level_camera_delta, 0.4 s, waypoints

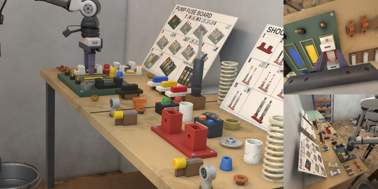R -172 401 1706, 1 100 -1, -43 1 90, 35. Base. Camera 1208, 2 28 96, 100 -6 0

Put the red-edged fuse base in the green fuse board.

R500513500500500500490
